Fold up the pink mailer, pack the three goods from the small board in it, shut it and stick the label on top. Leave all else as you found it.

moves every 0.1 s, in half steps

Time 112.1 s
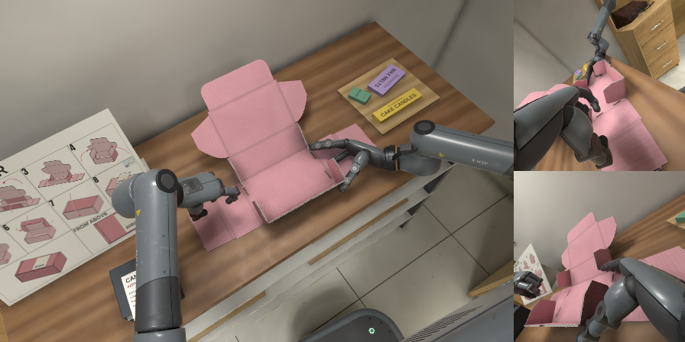C561 R529705360416527454455511589096t518484621i530618618m506637615r488538605e640645314 L461697335509599506415511448029t517484608i527423609m506456575r487460566e458648238

L475438495504514502500
L461448480507508503500
L446472464511498502500
L435492454516490502500
L429500449518488502500
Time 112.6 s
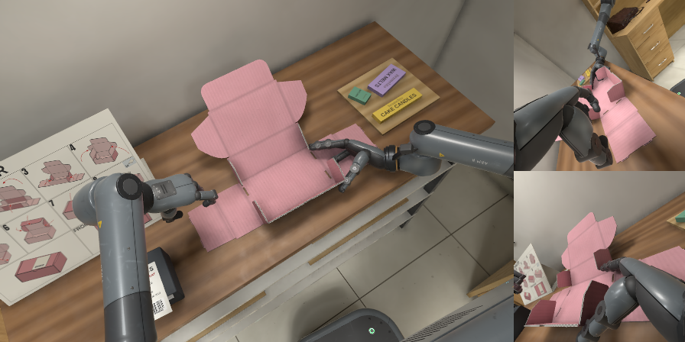C561 R529705360416527454455511589096t518484621i530618618m506637615r488538605e640645314 L449685328507599515413513452029t517484608i527423609m506456575r487460566e453645230

L434500453518488502500
L461502473510492501500
L487502494
L497502502
hold
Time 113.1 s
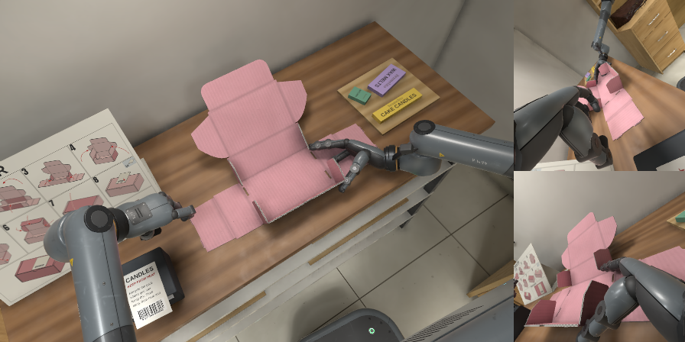C561 R529705360416527454455511588096t518484621i530618618m506637615r488538605e640645314 L440685321505597523416517448029t517484608i527423609m506456575r487460566e454645221

hold
L499502503
L509514511494500499500
L529536526486500497500
L542550535481500496500
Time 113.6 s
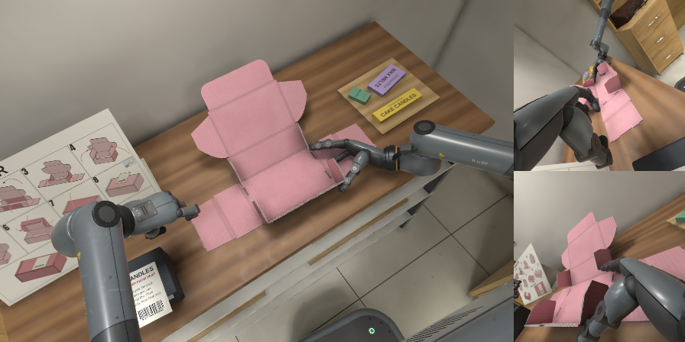C561 R529705360416527454455511589096t518484621i530618618m506637615r488539605e640645314 L443689323506598519416515448029t517484608i527423609m506456575r487460566e454646225

L543554537481500496500
L536558529483500496500
L522568519489500498500
L511556510494500499500
L502528503
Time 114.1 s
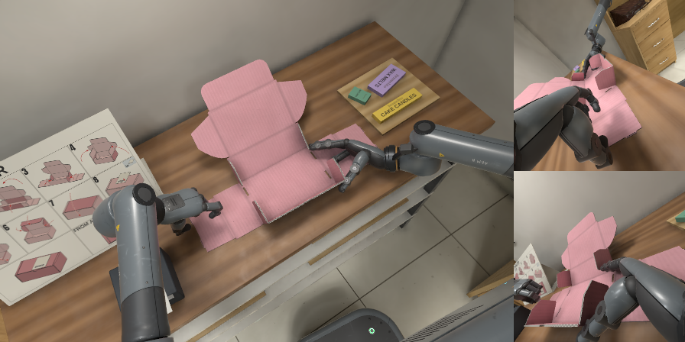C561 R529705360416527454455511589096t518484621i530618618m506637615r488538605e640645314 L451705329509599505416510446029t517484608i527423609m506456575r487460566e457648235

hold
hold
hold
hold
L495530508
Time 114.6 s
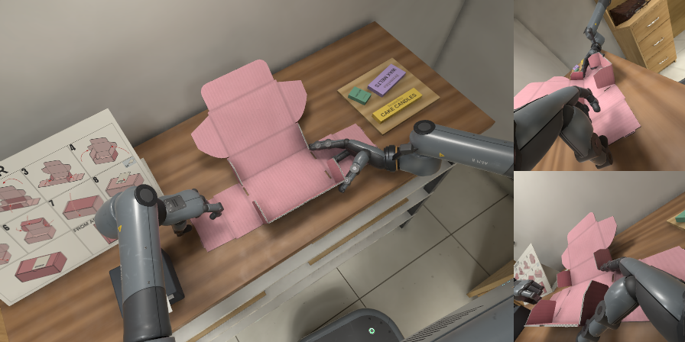C561 R529705360416527454455511589096t518484621i530618618m506637615r488539605e640645314 L451706329509599506416510446029t517484608i527423609m506456575r487460566e457648235

L492556513500502500500
L496554512
L503536508500502500500
L506518506
L512512507
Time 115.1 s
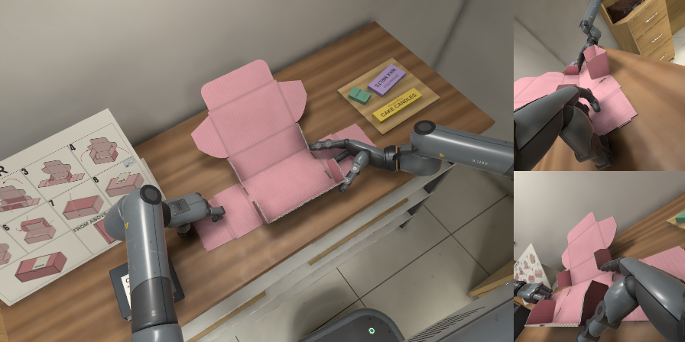C561 R530705360416527454455511589096t518484621i530618618m506637615r488539605e639645314 L451715331508600505416510447029t517484608i527423609m506456575r487460566e459649241

L515512509
L515510509
L514504507
L513498506
L513492506t500497500
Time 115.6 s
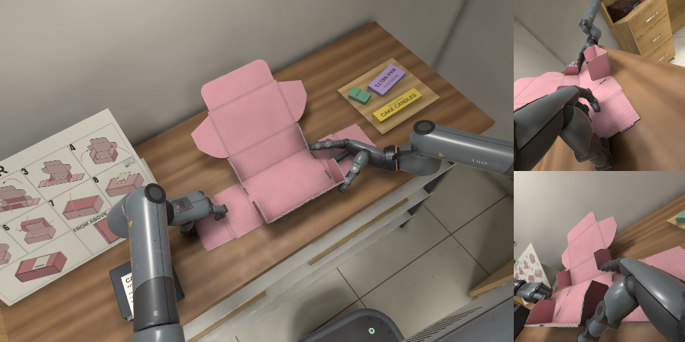C561 R529705360416528454455511588096t518484621i530618618m506637615r488538605e640645314 L452714331508600505416509447031t517487609i527423609m506456575r487460566e459649240

L513486508t500497499
L513478508t501495498
L514474507t501495497
L518472510t501494497
L522470512t501494497
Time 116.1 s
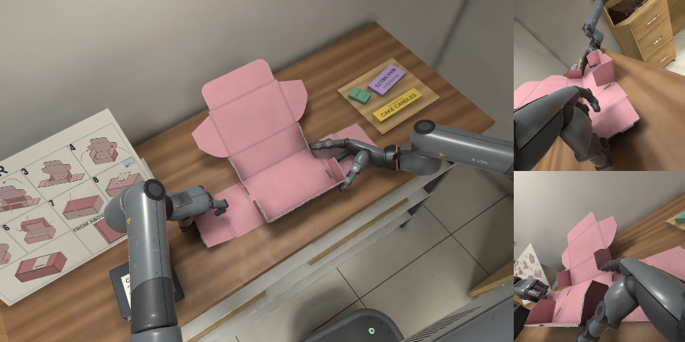C561 R530705360416528454455511589096t518484621i530618618m506637615r488538605e640644314 L454708332508600505416510447031t517487609i527423609m506456575r487460566e458649239

L526472514t501494497
L531476515
L535480518t502495497
L535484518
L510490505
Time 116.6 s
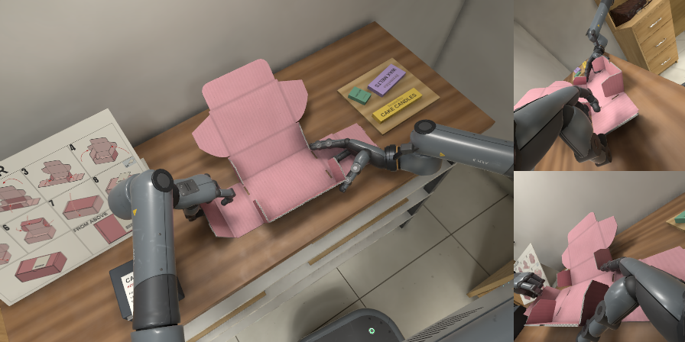C561 R530705360416528454455511589096t518484621i530618618m506637615r488539605e640644314 L459700336508600506415510448025t517481606i527423609m506456575r487460566e458648239

L483500489t501499499
L470522484t500501501
R497512495 L471542485t499504502
R497512495 L474554489
L481552493
